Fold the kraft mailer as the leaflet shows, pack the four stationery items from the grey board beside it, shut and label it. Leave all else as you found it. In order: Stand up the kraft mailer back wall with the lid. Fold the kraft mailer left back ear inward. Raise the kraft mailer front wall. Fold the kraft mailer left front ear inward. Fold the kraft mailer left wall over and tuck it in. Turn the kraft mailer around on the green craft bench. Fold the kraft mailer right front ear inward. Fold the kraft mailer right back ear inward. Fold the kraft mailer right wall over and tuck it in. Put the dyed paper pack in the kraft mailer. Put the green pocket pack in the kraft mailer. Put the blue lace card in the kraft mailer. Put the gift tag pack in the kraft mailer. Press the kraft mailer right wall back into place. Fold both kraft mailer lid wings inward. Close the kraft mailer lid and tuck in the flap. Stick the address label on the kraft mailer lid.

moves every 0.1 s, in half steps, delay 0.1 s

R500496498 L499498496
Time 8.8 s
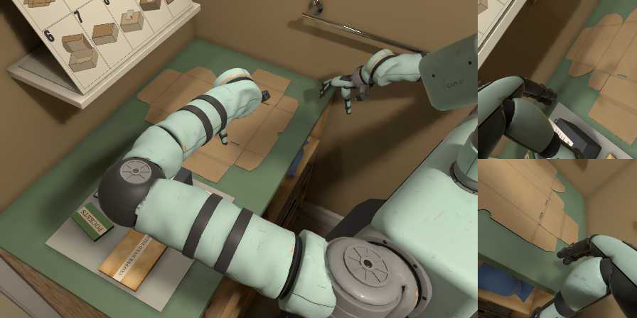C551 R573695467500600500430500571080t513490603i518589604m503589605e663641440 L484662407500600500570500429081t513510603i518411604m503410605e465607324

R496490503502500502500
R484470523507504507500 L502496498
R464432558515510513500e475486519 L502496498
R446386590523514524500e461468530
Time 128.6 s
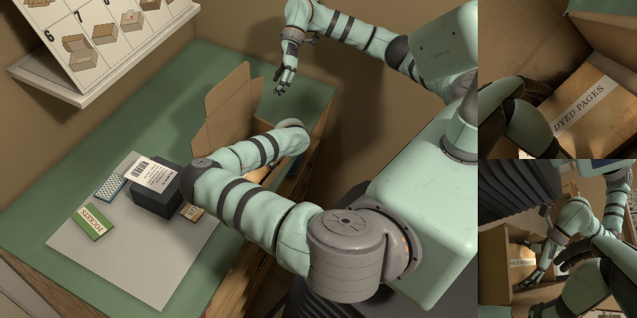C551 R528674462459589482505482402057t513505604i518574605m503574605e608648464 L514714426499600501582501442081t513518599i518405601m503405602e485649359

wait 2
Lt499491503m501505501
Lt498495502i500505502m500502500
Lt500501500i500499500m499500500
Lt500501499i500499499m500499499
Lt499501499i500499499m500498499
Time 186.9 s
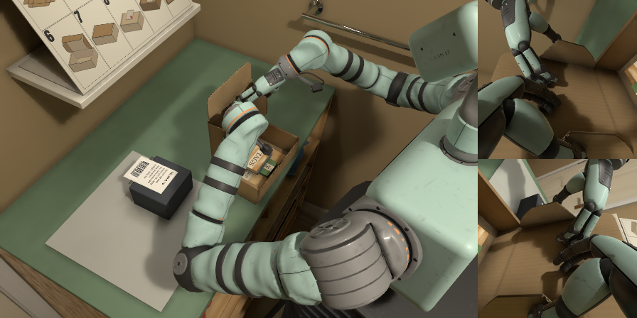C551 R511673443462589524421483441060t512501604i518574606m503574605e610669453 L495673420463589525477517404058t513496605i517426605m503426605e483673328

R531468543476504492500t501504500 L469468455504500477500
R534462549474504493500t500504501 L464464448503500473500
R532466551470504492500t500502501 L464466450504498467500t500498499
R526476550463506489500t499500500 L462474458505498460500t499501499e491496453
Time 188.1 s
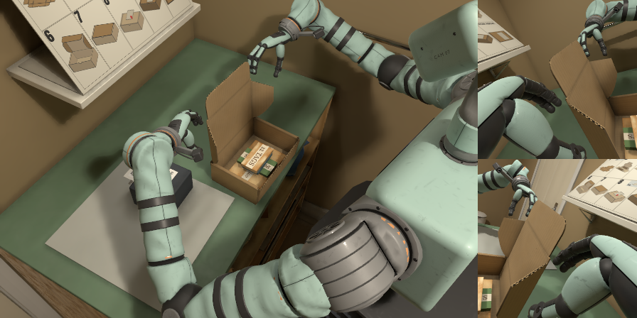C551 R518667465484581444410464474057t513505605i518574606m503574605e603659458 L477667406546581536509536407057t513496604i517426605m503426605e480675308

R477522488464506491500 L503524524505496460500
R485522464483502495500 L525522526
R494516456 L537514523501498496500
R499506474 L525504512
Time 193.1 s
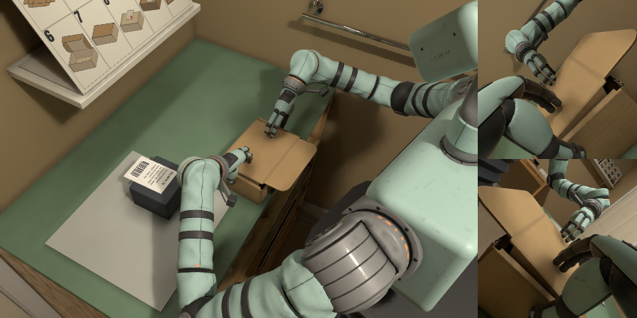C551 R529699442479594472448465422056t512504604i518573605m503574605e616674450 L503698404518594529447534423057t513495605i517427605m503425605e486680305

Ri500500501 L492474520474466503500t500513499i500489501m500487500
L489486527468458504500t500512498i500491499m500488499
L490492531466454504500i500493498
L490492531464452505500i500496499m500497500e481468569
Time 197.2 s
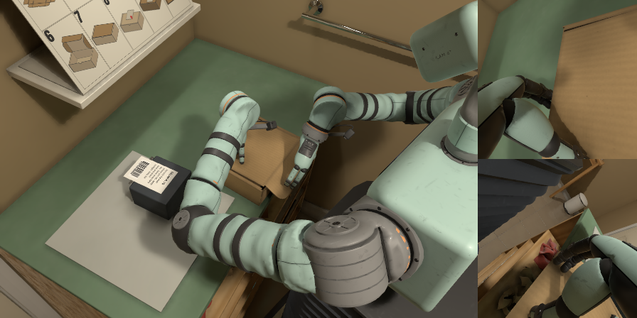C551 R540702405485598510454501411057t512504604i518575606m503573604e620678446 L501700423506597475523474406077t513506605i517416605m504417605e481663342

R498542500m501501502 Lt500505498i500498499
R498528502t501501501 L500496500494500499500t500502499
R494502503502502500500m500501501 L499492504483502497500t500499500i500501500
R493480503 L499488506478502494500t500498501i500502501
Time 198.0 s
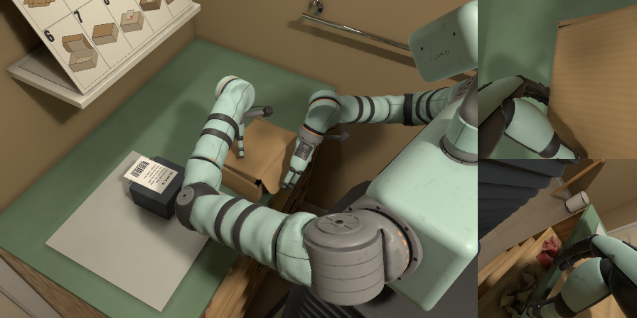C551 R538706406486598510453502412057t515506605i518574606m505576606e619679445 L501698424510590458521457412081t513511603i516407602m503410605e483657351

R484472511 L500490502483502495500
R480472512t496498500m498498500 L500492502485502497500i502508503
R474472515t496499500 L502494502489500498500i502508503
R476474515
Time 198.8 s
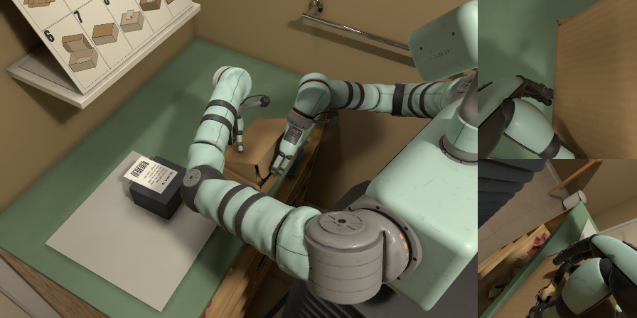C551 R531697411486598510453502412058t512504605i518574606m503574605e612674449 L501697425513583446519444419081t513510603i518412605m503410605e485652357

L503500493511500502500
R498496498t499500500 L504502491517502503500i501504501
L504504489519502504500
R502496498m500499500 L504506487521500504500i501501500e494532467
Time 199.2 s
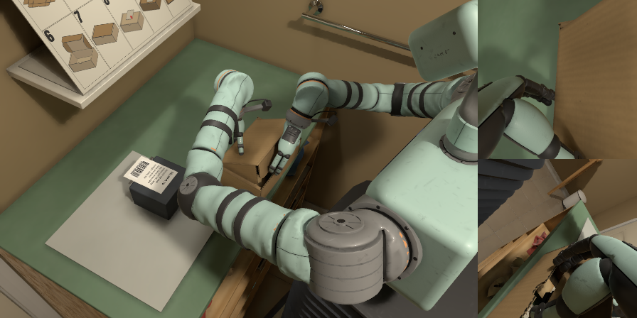C551 R530697412486598510453502412057t512504605i518574606m503574605e611674449 L501697425511588453520452415081t513513603i518414605m503410605e484654354

R505496495t500500499 L502508489521500504500e495534464
R509496492 L502508489521502504500t500497501i501500500e496530466
R510494490 L502508489521502504500i500499500
R508492490t500499500 L502506489517500505500t498496501i500499499
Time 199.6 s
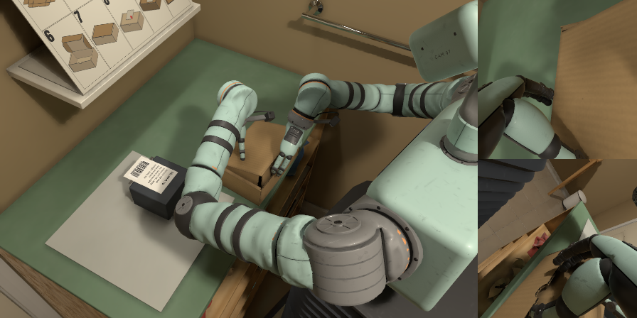C551 R531697411486598510453502412057t512505604i518574606m504574605e612674449 L501699424508594466522465409081t514512603i519414605m503410605e482660348

L500504492511500502500
R502496498t501500501m500501500 Li500500499
Lt498497501i500501500
L500500498i500502501
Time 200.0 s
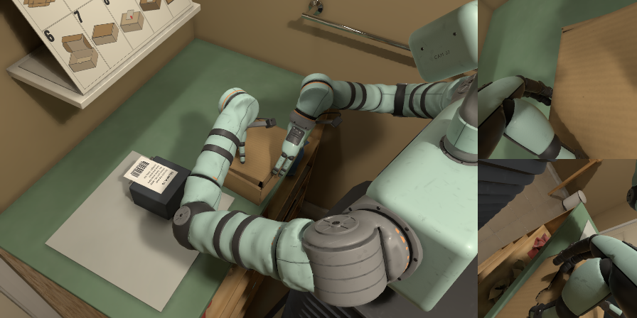C551 R532697410485598510453502412058t512504604i518574606m503574605e612674449 L501700423507596472522471407081t514511603i518412604m503410605e482663344

Lt497497501i499504502
Li499506502
R499496496 Li499506502
Li500506501
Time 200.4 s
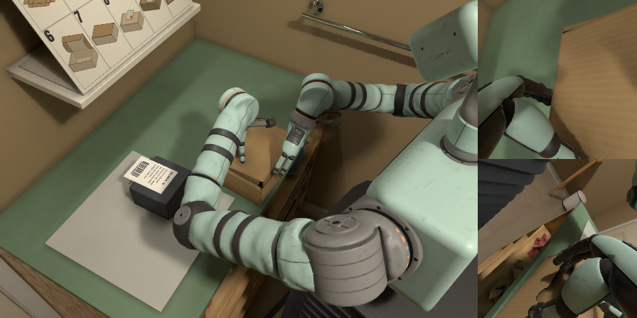C551 R532697410485598510453502412058t513504605i518574606m503574605e612674449 L501700424507596472522471407081t513511603i517414605m503410605e482663344

Li500506501
hold
Lt498496501i501505501
R500494498 Li501505501
R499474504497504496500 Lt499496501i501506502
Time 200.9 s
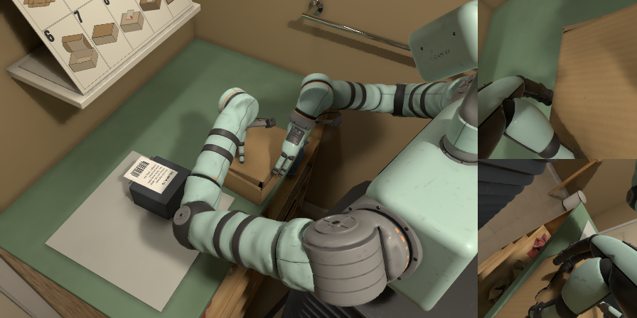C551 R532696410485598510453502412058t513504605i518574606m503574605e612674449 L501700423507596472522471407081t512511603i517417605m503410605e482663344

R494452513495506493500
R483462530489512486500 Lt500497501i501506501
R474488544484518481500 L499496496
R480506534487514486500 L496478501t501497500i500503500
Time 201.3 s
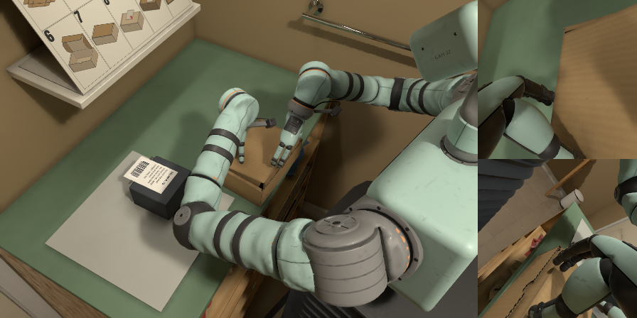C551 R530690414492599506449501414058t513504605i518574606m503575605e609671451 L501700423507596472522471407081t511510603i518419607m503410605e482663344

R493516516495508493500 L492454500i500501500
R500520502 L484444481t501501500i500496500
R503520495 L474442460t501503500i500491499
R503522495 L465444444t500503500i500491498
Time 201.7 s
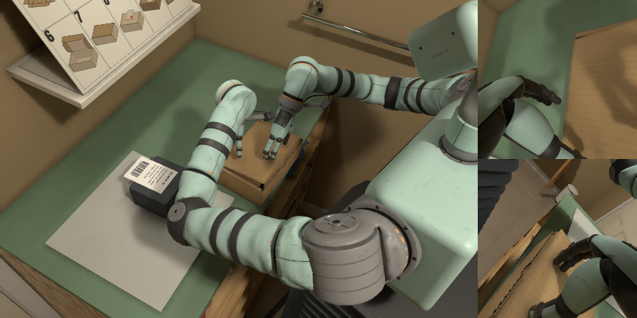C551 R528693419499600500443500418058t513504605i518575606m503575605e607671451 L499692422507596472522472407080t512507604i518420607m503410605e479659343

R501522496 L462448438
R502514498 L476468458t500501500
Ri500500499
L500496498498500500500
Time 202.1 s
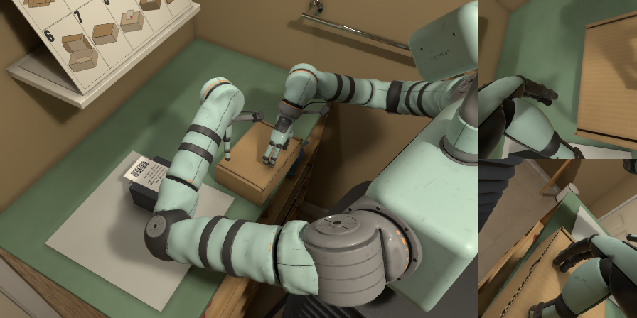C551 R528698418499600500443500418057t513504605i518574606m503574605e609673450 L492683412507596473522472406081t512510603i518412605m503410605e471654334

hold
hold
hold
R500476498m501499500 L480488481524522497500t500498501i500502501m500502500e503536451
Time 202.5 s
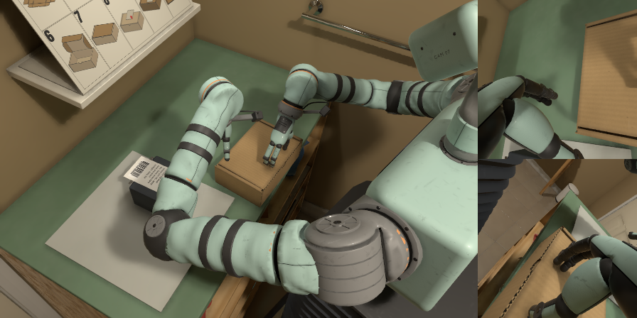C551 R528698418499600500443500418058t513504605i518574605m503575605e609673450 L492682411507596472522471407081t513511603i518411604m503410605e471653334

R502458502t500502500i500495501m501497500 L461480465546544493500t500493501i500508501m500508500e506562403
R509460513t500507500i500490501m500492500 L451478456554550494500t500489501i500512501m500512500e514564391
R515472528t500511500i500488500m500488500 L449480459552544494500t500488501i500512500m500512500e523556406
R522482543t500510500i500496500m500490500 L452484471539510491500i500510500m500512500
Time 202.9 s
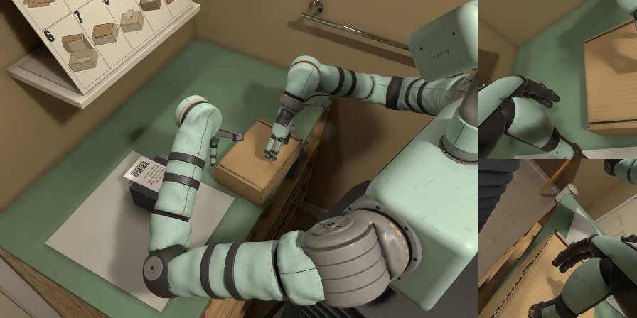C551 R529692420499600500443500418051t513506605i518570606m504571605e608670452 L485679407507600497496497400074t512506604i518420606m503418605e472663318

R528486550500498498500t500503500i500496500m500495500 L458492484520472486500t500494499i500511500m500512500
R528488552t500503500m500498500 L462496491506446480500t500496499i500511500m500512500
R526488552t500501500e525488512 L464498493500434478500t500492499i500506500m500507500
R526486550t500510498i500494499m500496499 L464498493497430476500t500491500i500505500m500505500e507510495
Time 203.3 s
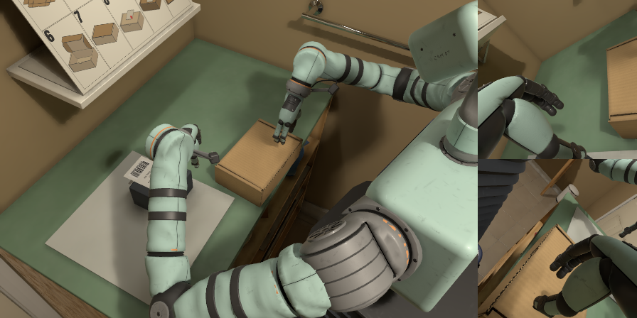C551 R534689430500600500443500418035t513514605i518562606m504562605e614666456 L475678403515597517511516402049t513495605i518434606m504433605e476669306

R524486542500498500500t500502500i500498500m500499500 L464498493497430476500t500491500m500504500e507510503
R515492526i500501500 L464498493498430478500t500498499i500505499e506506509
R506496509 L464498495498428478500t501488498i500510498m500506499e503504514
Rt500499500 L464498495498428478500t500497500i500499500m500500499e500502520
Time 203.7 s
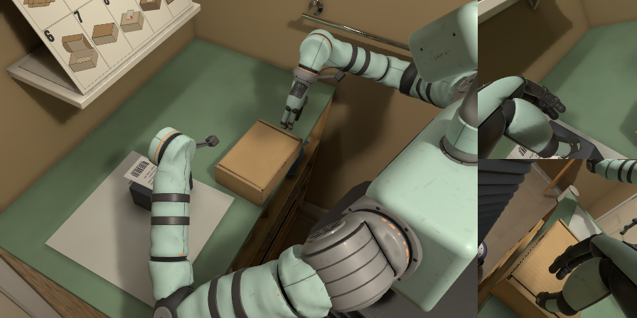C551 R539687439500600500444500417029t513518604i518559605m504560605e619663458 L467678402522594525561507421034t513486605i518439605m504439605e477670306

L464500493497430476500t500493499i500502499m500502499e499500527
L459504488497440464500t500502501i500495501m500498501e498496521
L452510483499450451500m500498501e494492513
L447518480501456443500
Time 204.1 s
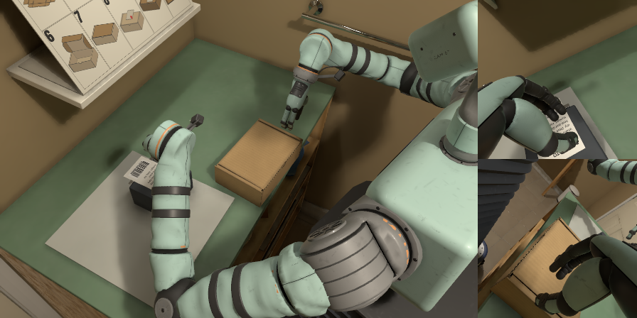C551 R539687439500600500444500417031t513518605i518561605m504561605e619663458 L458678401527589535591488461026t513480604i518442605m504441605e477670309

L445520478502460438500t500501500
L445518478502460438500
L446520476503460440500
L448520475505460440500
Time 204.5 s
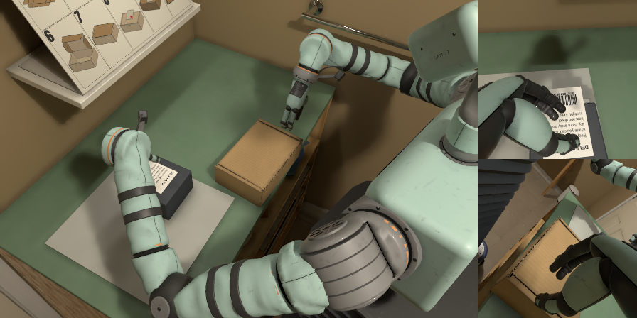C551 R538687439500600500444500417031t513518605i518561605m504561605e619663458 L447683397551570549584446490031t513482605i518439606m504439605e475668310

L449520477504460438500
L449520477502460438500
L451522477503460440500
L453522476503460440500
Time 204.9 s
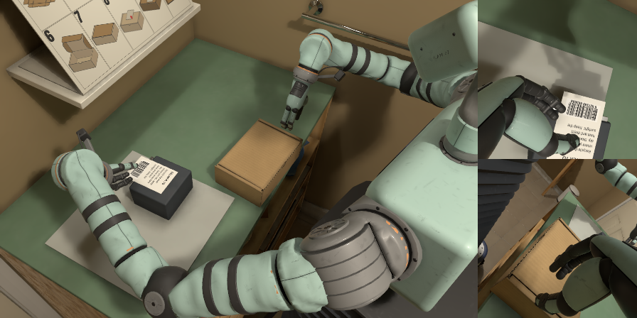C551 R539687439500600500444500417031t513518605i518561605m504561605e619663458 L435687393561541568549413509031t513482605i518439606m504439605e472664312

L457524480504462444500
L478536494501476465500
L502548508
L507532507
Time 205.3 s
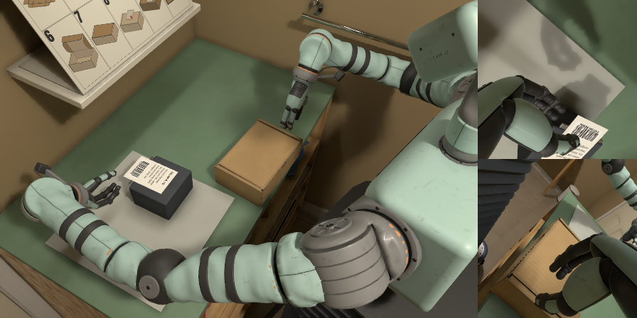C551 R538687439500600500444500417031t513518605i518561605m504561605e619663458 L426692390554517583511402514031t513482605i518439606m504439605e470659319

hold
hold
L504496497
hold
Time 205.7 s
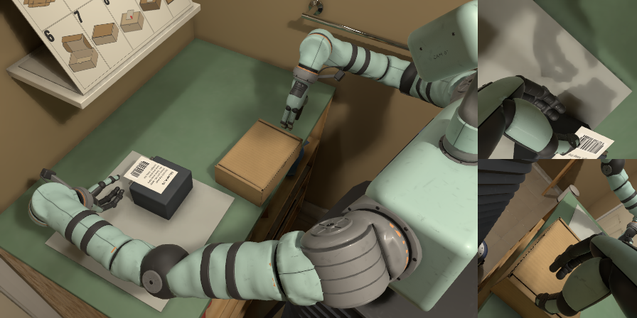C551 R539687439500600500444500417031t513518605i518561605m504561605e619663458 L427698391553517583509401514031t513482605i518439606m504439605e471660320

hold
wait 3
R504498499 L504496499
hold
R502496500
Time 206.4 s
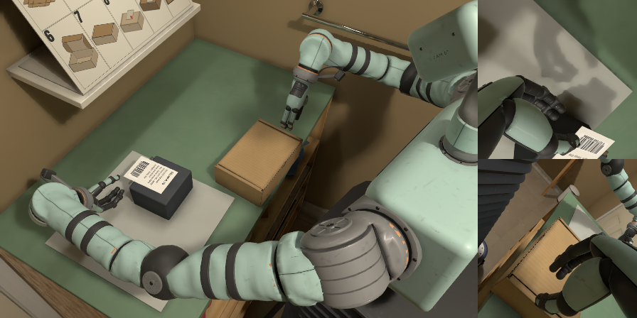C551 R539687439500600500444500417031t513518605i518561605m504561605e619663458 L427698391553517583509401515031t513482605i518439606m504439605e471661320

L502496500
R502498500
L507496505
L513496516
L517498523
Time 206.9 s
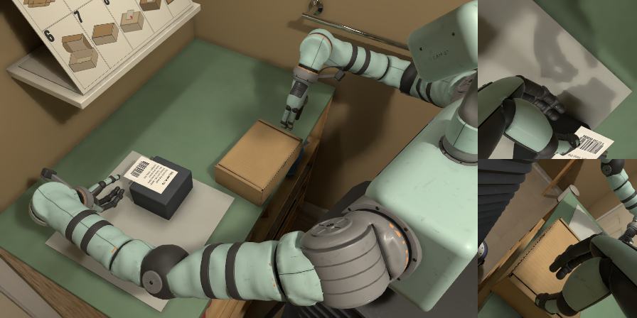C551 R539687439500600500444500417031t513518605i518561605m504561605e619663458 L427698392553517583509401515031t513482605i518439606m504439605e471661320

L517498525
L517498527
L517498525
L514496518
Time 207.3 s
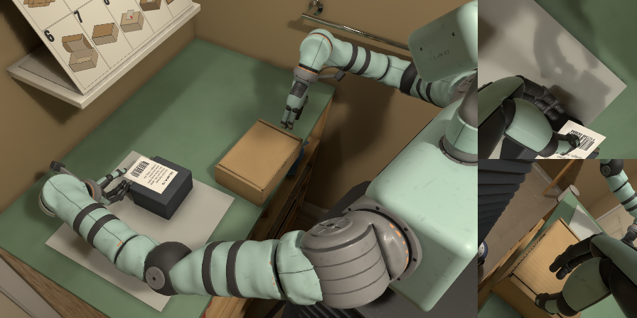C551 R539687439500600500444500417031t513518605i518561605m504561605e619663458 L430698397553517583509402515031t513482605i518439606m504439605e472662323

L508496509
hold
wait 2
Lt500495500i500506500m500505500
hold
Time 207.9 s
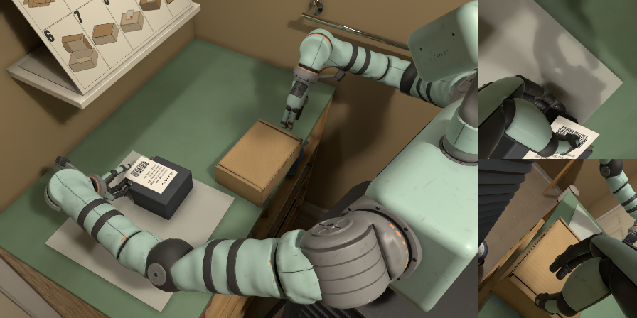C551 R539687439500600500444500417031t513518605i518561605m504561605e619663458 L432698400553517583509401515031t513482605i518439606m504439605e473662324

Lt500495500i500506500m500506500
Lt500496500i500506500m500506500
Lt500496500i500506500m500506500
Lt500496500i500506500m500506500
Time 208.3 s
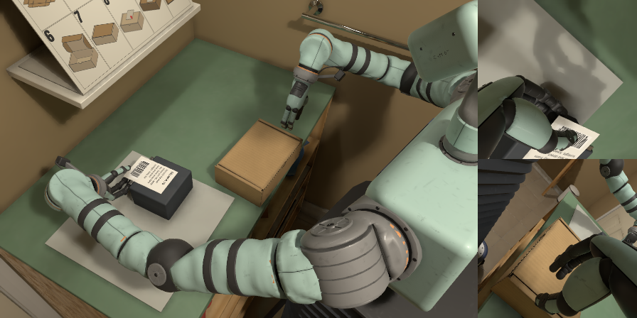C551 R539687439500600500444500417031t513518605i518561605m504561605e619663458 L432698400553517583509401515018t513477605i518446606m504446606e473662324

Lt500496500i500507500m500506500
Lt499495500i500507500m500506500
Lt499495500i500507499m500506499
Lt500495500m500505499
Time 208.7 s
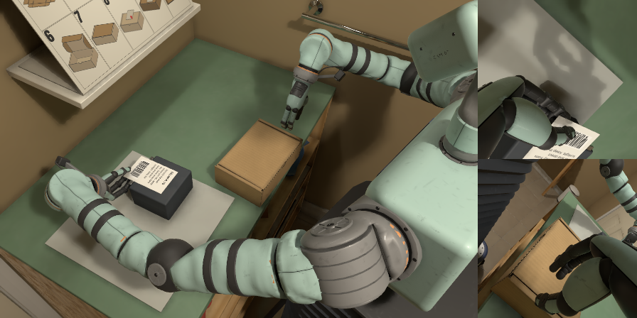C551 R539687439500600500444500417031t513518605i518561605m504561605e619663458 L432698400553517583509401515006t513472605i518454606m504453606e473662324

Lt500495500
Lt500498500m500499500
Lt501495498i499504499m500501500
Lt501491497i499507498m500502499
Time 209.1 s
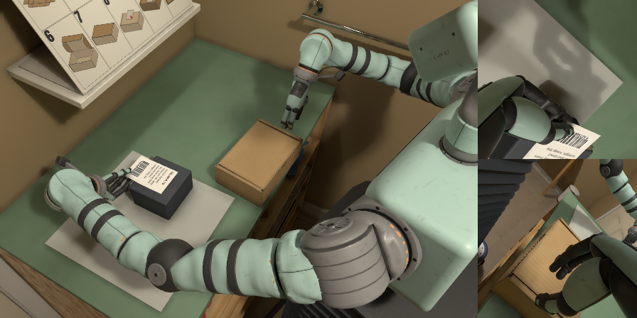C551 R539687439500600500444500417031t513518605i518561605m504561605e619663458 L432698400553517583509401515000t513468605i518457606m503457605e473662324

Lt501489496i499508497m500504498
L504488499t501490496
L502474500t501489496i499508497m500504498
L500460500
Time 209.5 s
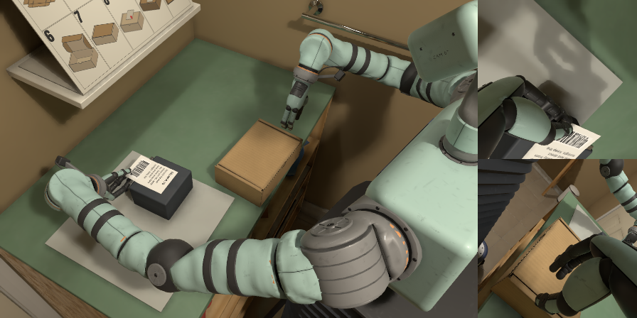C551 R539687439500600500444500417031t513518605i518561605m504561605e619663458 L432697400553517583509402515000t513467604i518459605m503457605e473662324

L496446501
L505438495e495492493
L524432487
L528446485
